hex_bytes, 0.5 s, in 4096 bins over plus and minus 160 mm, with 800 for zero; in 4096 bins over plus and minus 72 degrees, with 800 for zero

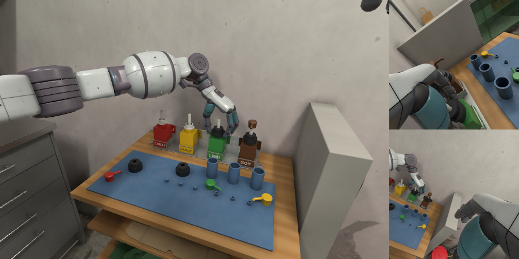R 174 -37 208, 0 100 0, 46 0 89, 119, tips 21 -14 152, 30 130 154, 6 130 155. L 100 356 711, 0 100 0, -92 0 39, 45, tips 21 -22 153, 30 -88 155, 6 -87 155. Camera 472, 1 44 90, 100 -2 0

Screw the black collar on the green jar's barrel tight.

8008008008008008000008008008008008008008008008007FD8037F67F77FC4F58227FF83180180278E8007FF77B801
